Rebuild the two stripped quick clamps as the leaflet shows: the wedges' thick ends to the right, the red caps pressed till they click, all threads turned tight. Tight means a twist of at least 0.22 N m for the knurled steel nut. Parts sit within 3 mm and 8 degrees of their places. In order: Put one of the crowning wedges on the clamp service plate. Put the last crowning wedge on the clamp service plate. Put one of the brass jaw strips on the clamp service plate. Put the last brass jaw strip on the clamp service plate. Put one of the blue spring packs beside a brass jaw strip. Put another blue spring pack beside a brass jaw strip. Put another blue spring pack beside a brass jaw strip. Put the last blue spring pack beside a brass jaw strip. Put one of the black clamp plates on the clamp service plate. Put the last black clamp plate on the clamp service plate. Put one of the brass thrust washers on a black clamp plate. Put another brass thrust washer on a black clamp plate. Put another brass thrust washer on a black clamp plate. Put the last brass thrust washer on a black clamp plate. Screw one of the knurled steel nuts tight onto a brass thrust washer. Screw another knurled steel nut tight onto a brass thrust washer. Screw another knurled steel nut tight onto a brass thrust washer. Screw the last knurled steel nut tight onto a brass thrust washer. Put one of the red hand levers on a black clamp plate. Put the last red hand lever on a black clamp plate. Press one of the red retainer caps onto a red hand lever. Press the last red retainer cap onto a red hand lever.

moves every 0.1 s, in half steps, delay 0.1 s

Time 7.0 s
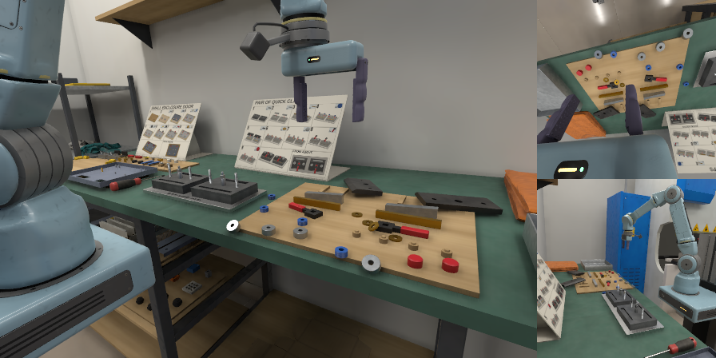C517 R516514358499600499417500556072e443426353

hold
B500496500
B500486500
B500472500
B500459500
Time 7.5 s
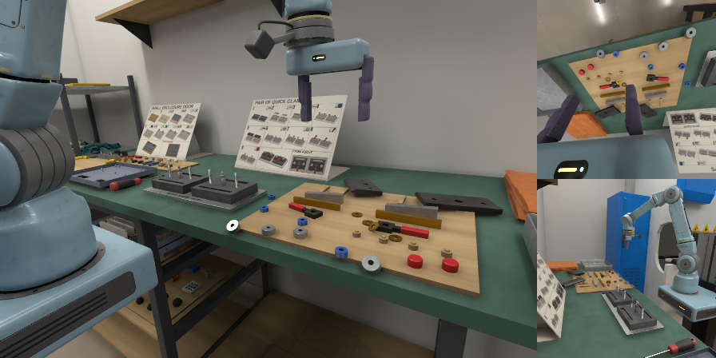C517 R519514356500600499417500556072e445426352

B500449500
B500444500
B500441499
B500442499
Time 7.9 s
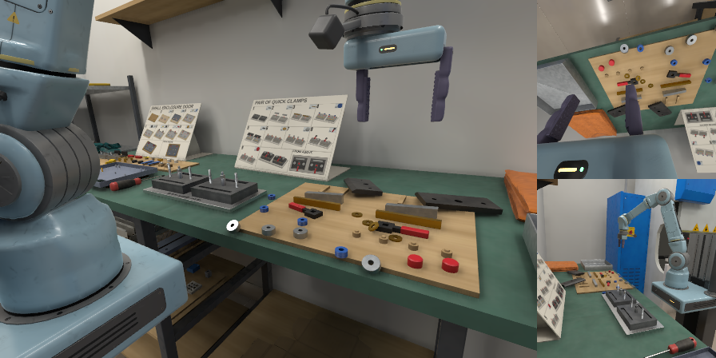C517 R537514343499600499417500556072e462426340

B500448500
B501458500
B501469500
B500481500
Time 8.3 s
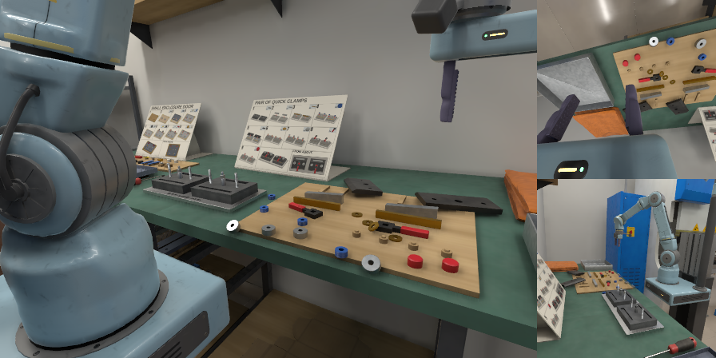C517 R556514331499600500417500556072e481426328

hold
hold
hold
hold
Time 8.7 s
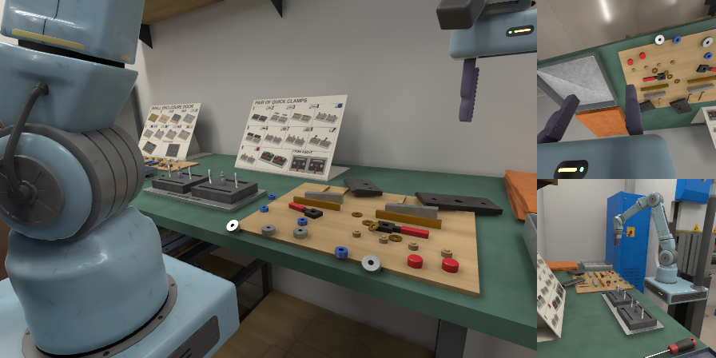C517 R558514330499600499417500556072e485426325

hold
hold
R505508517500486500460
R510518534500474500460
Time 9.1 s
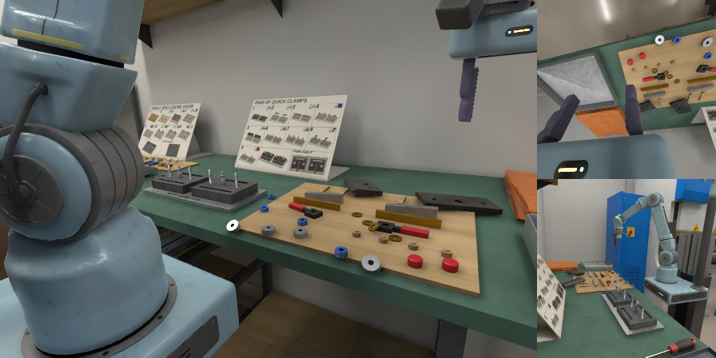C517 R558514330499600499417500555072e485426325

R512524547500466500460
R514526547500464500462
R514526549500462500500
R514526551500462500500
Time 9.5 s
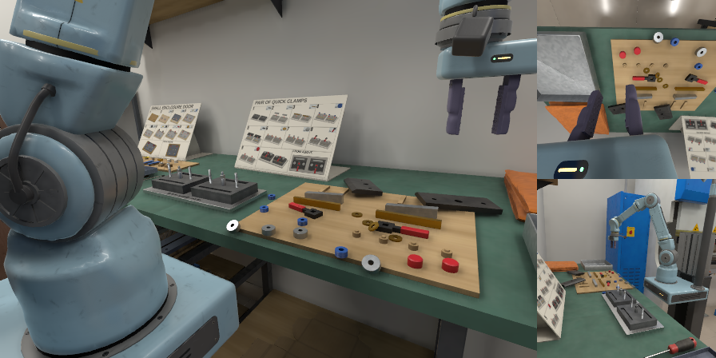C517 R561519340499600499405499532028e490428327

R514526549500462498500
R514528549500462498500
R514528551500462500500
R514526551500462500500
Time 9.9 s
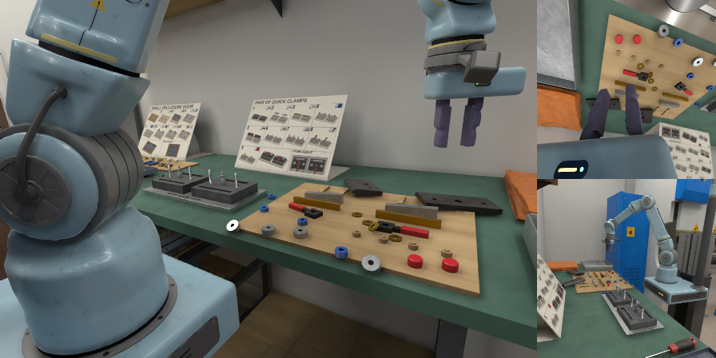C517 R564525351500600499400500503024e497431330

R516526549500462500500
R514526549500462500500
R514526551502464500500
R514526549502464500500
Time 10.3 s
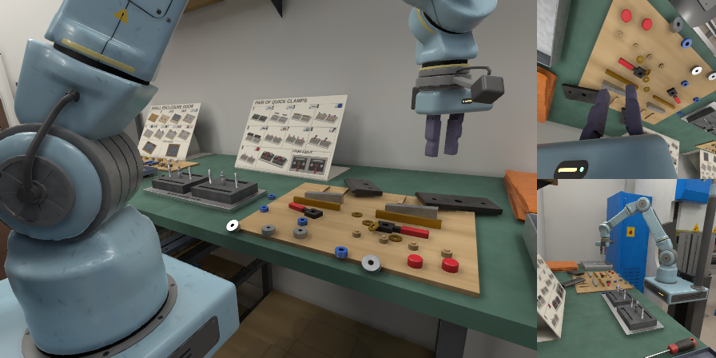C517 R567531362499600499403499475024e504435333

R514526549500462498500
R514526549500462498500
R514526551500462500500
R514528549500462500500
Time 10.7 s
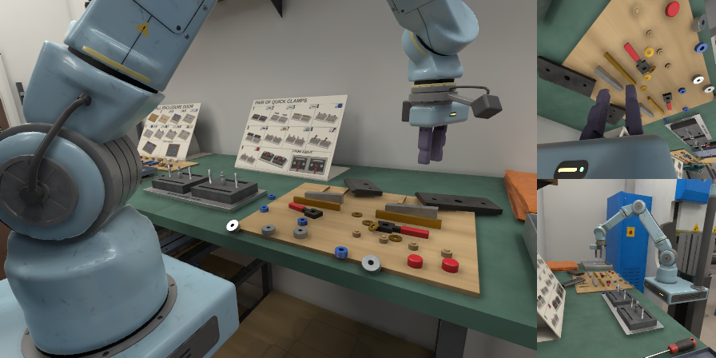C517 R570536372500600500414500448024e510440337

R514528549500462500500
R513526545500464500500
R511530540500462500500
R510534534502464498500
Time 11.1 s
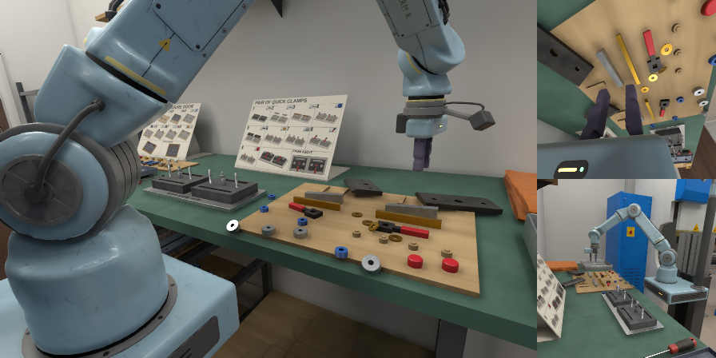C517 R573542383500600499433499426024e517447341

R509544530502476498500
R508552526500488500500
R505550519
R503542509
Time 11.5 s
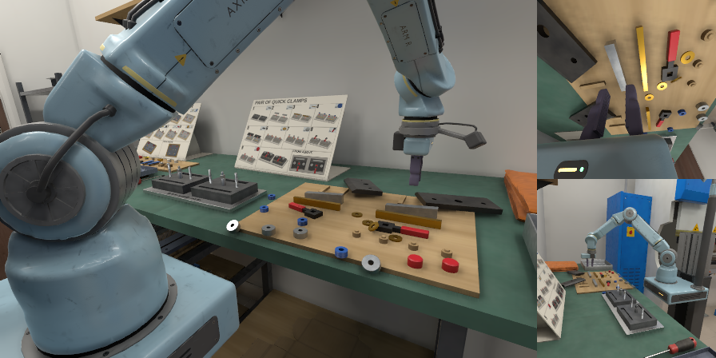C517 R575552389500600500445500416024e523454345

R500524500
R500508500
hold
hold
hold
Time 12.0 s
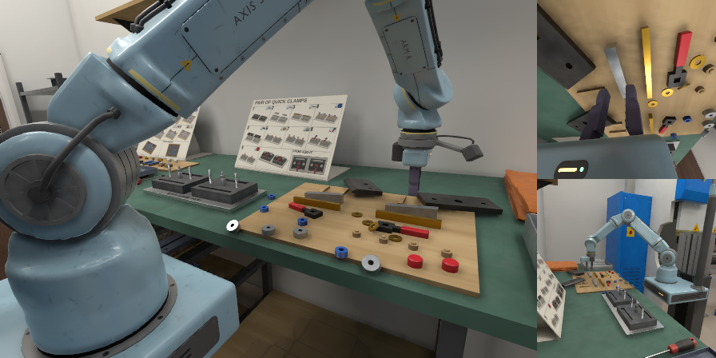C517 R575557389500600500445500416024e526457347

R498514502
R497528504
R499536504
R500534502
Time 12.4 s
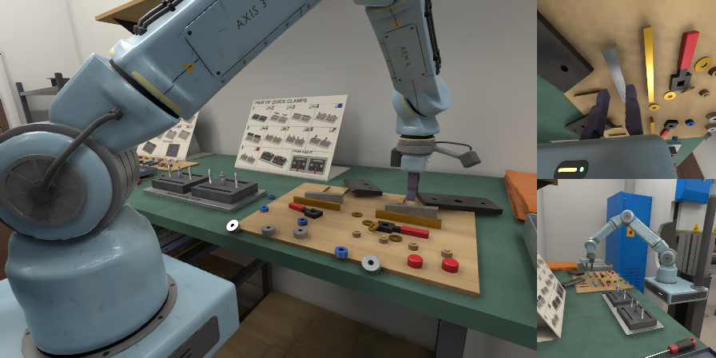C517 R575560390500600500445500416024e526458348

R500530502
R500524500
R500514500
hold
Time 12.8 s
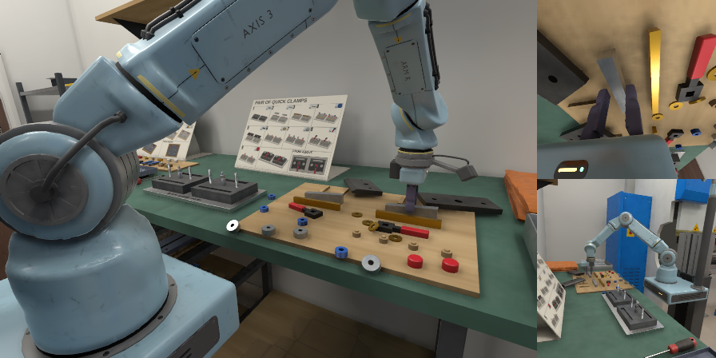C517 R575566390500600500445500416024e529462349

R500500502
R502500502500500500484
R502500500
hold
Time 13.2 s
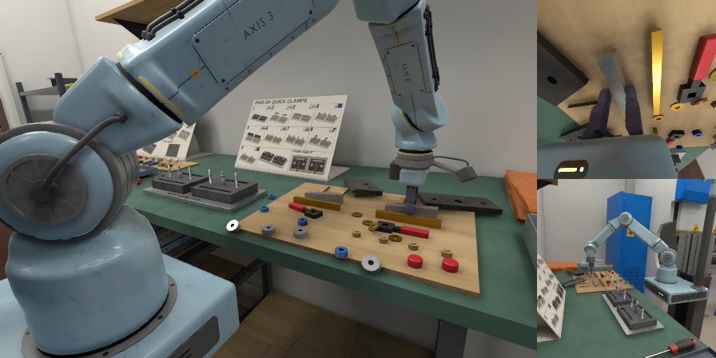C517 R575567391500600500445500416018e529462349

hold
hold
hold
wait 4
R500480500
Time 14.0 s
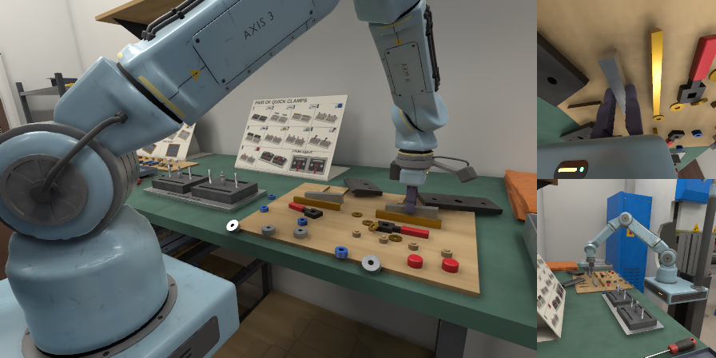C517 R575567390500600500445500416014e529462349

R498458500
R495428503
R486408508
R464412522
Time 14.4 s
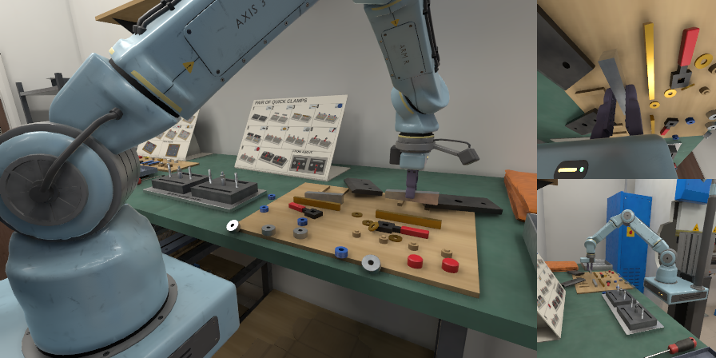C517 R574556391500600500445500416014e526458348

R437430536
R416458551
R407482555
R405496557
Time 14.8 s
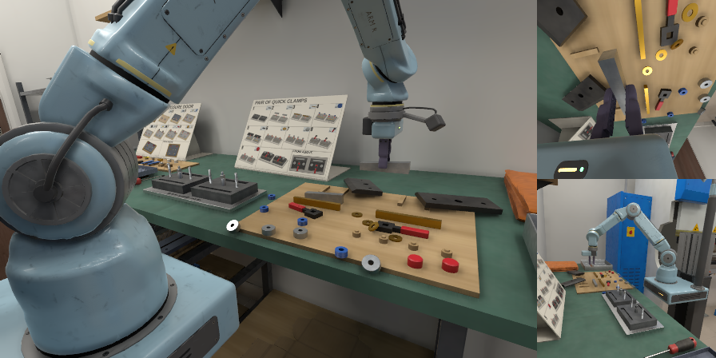C517 R560543399500600500445500416014e515447349

R403498556
R403498556
R403500556
R405500557
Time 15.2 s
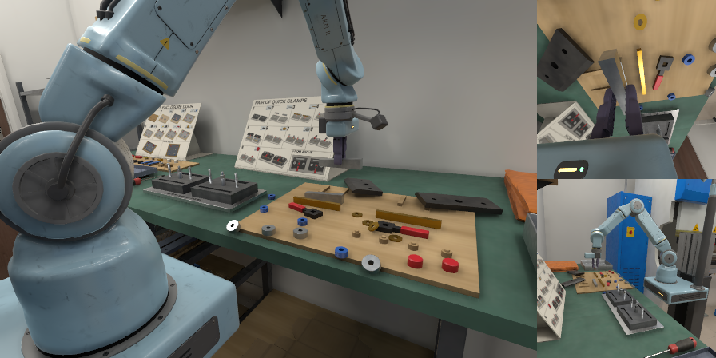C517 R539543412500600500445500417014e506442356

R405498557
R403498556
R403498554
R403498558
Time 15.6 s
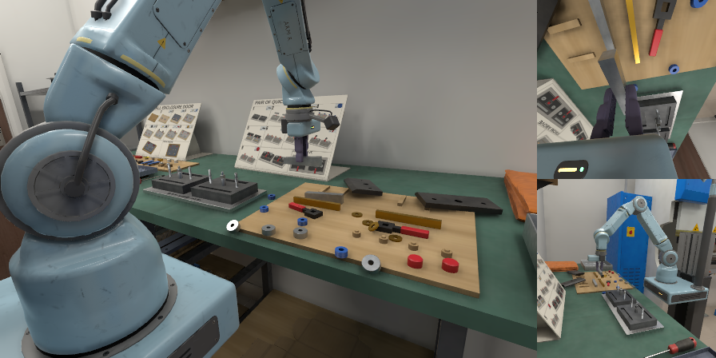C517 R518543424500600500445500417014e497440364

R405498557
R405500557
R403498556
R403498556
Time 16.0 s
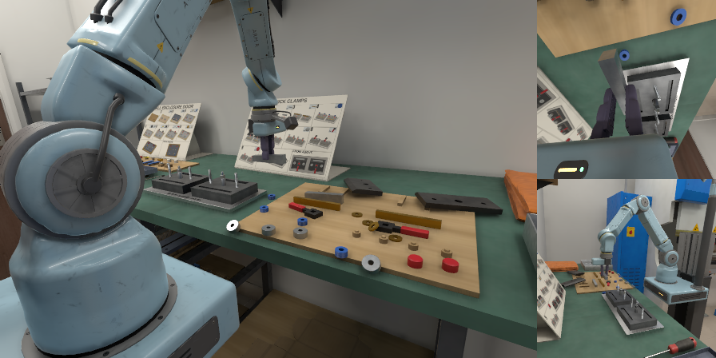C517 R497543436500600500445500416014e489440373

R403498556e469512541
R403500554e469516541
R405500557e460518544
R403498556502498502500e456518545
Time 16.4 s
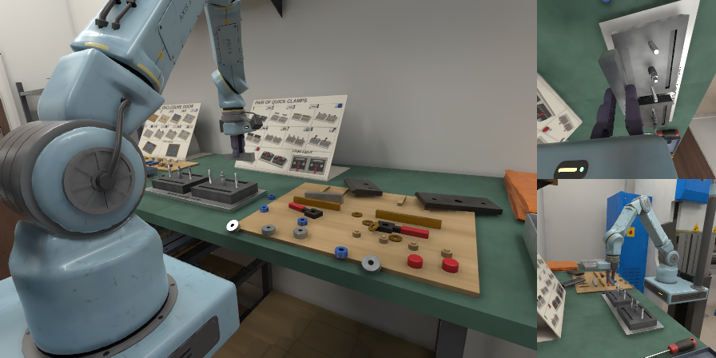C517 R476543449500600500445500417014e481442382

R403498556e456520545
R405498555
R403500554
R403498556
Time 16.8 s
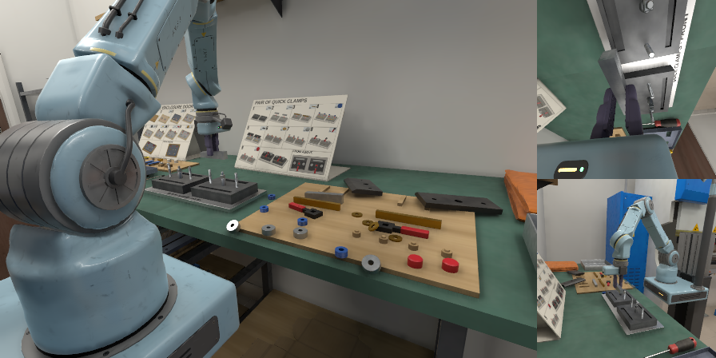C517 R455543461500600500446500416014e471447392

R405500555
R417514549
R437530538500500500500
R466538521
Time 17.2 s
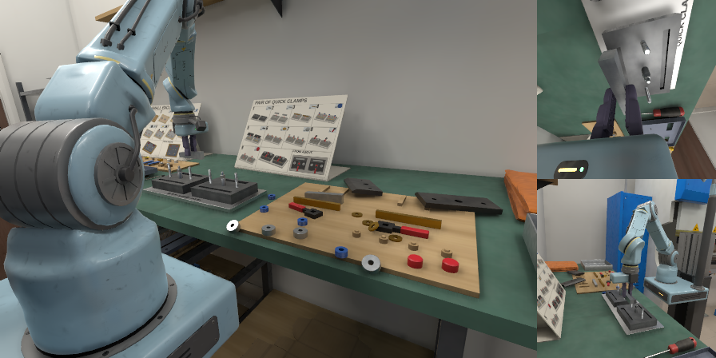C517 R436546472500600500446500416014e459455402

R489538506
R502522498
R502506498
hold
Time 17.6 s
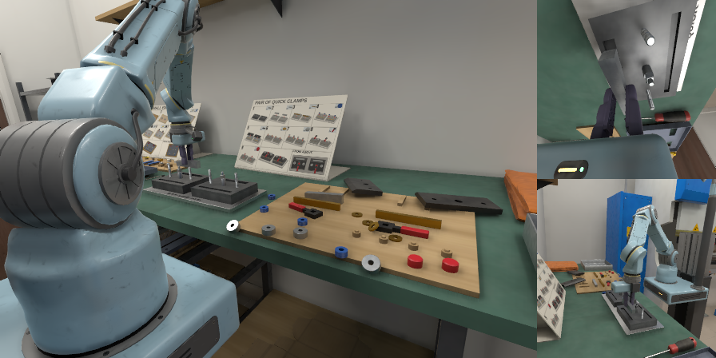C517 R434552474500600500446500416014e457460407

R500498500
hold
R502506500502500498500
R504514503507502497500
R503518505509502497500
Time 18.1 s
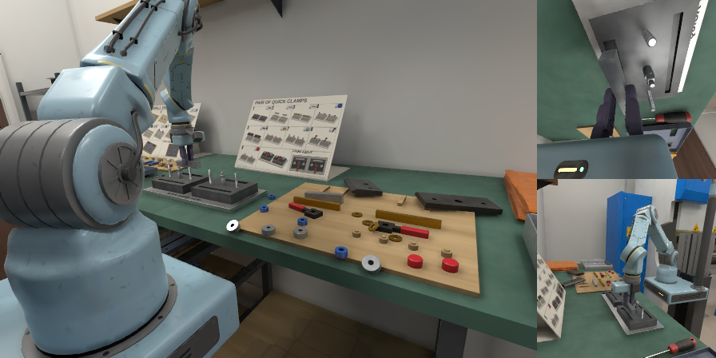C517 R434553474500600501445501416014e457460407

R504518503511502498500
R504518503509500497500
R504516503509500497500
R502514502
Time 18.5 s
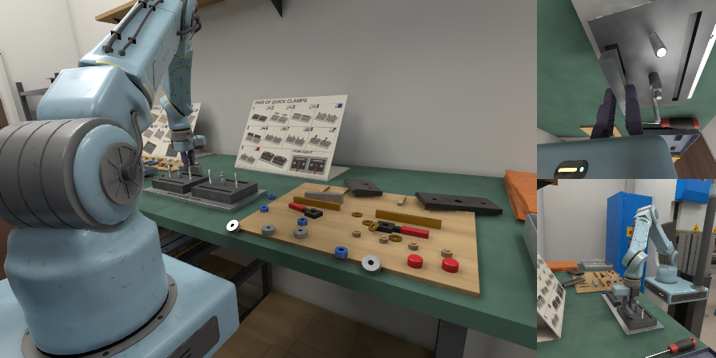C517 R435557475502600508445508417014e456460407

R500508500
R500504498
R501502496
R501504494
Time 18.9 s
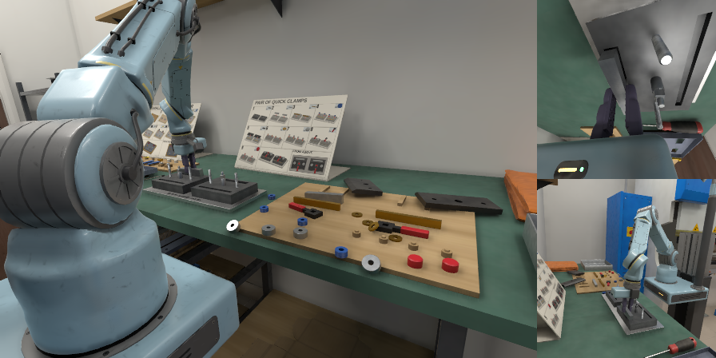C517 R435559475503600510445509417014e456461407

R501504494
R501504496495500503500
R502504500489500504500
R502506500487502502500
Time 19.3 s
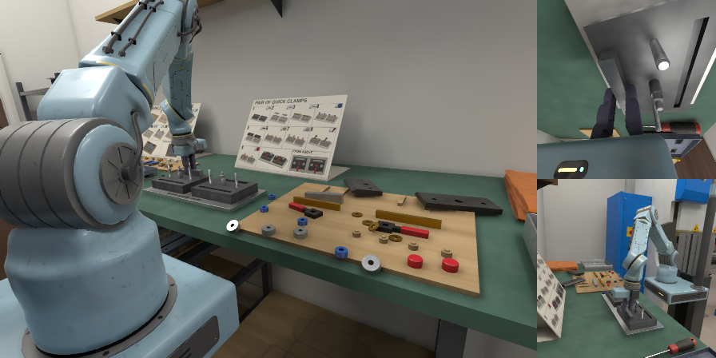C517 R435560474501600508445507417014e456461407

R500506502487500502500
R500502502
R502502502
hold
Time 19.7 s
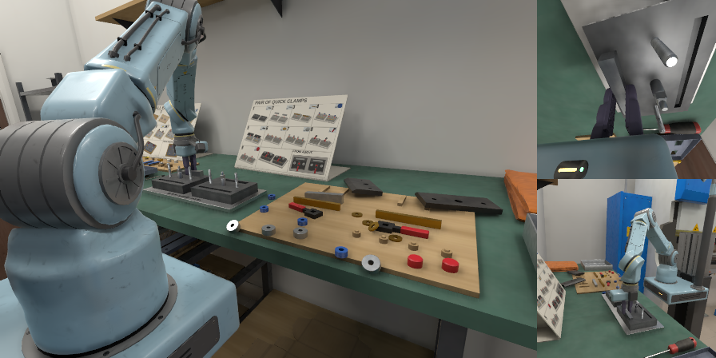C517 R435561474500600501445501417014e457464410

hold
R500498500
hold
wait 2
R500500500500500500510
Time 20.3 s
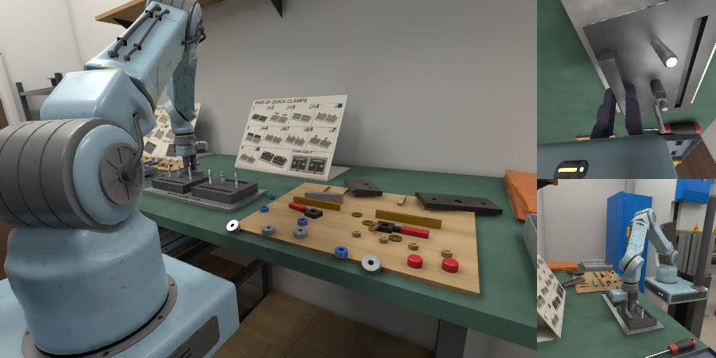C517 R435561474500600501445501417014e457464410

R500500500500500500508
hold
hold
hold
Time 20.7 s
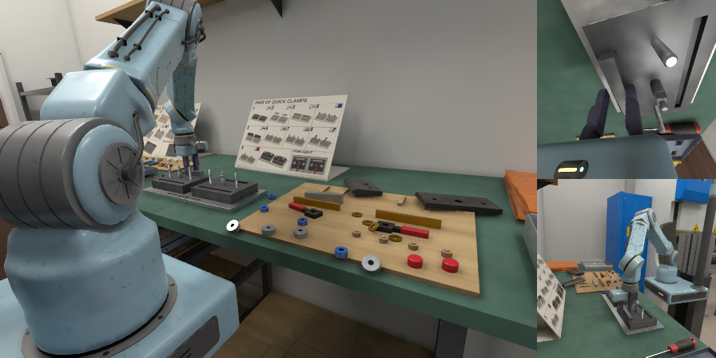C517 R435561474500600501444501417024e457464410

hold
hold
hold
R498486500
R498468500
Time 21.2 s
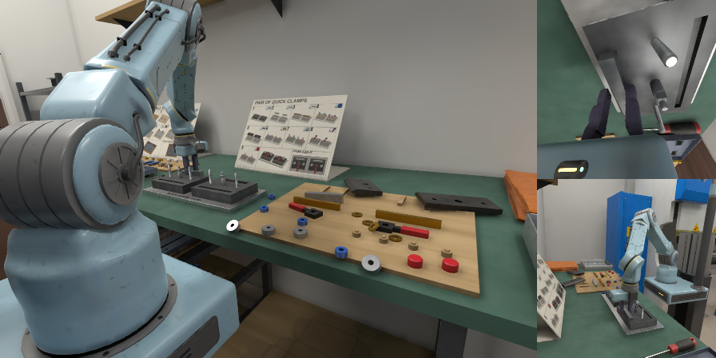C517 R435561474500600501445501417022e457464410

R505438495
R518422489
R547438472
R577472456
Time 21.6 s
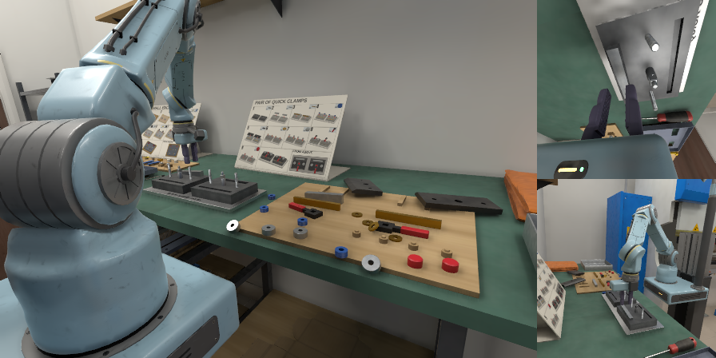C517 R437549473500600501444501417022e458458405

R596490450
R594496447
R592500447
R597500446
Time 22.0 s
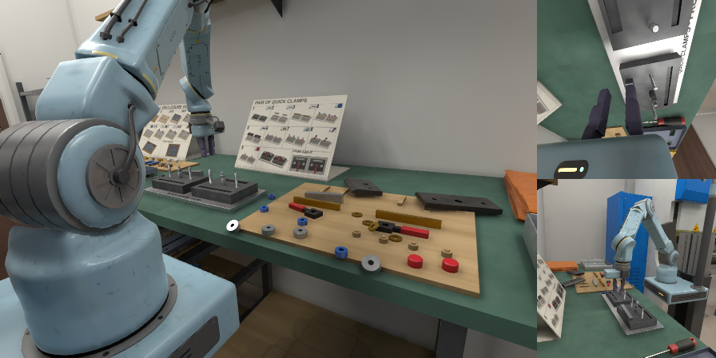C517 R455545463500600501445501417022e468449396

R599500446
R597500446
R595500445
R595500445
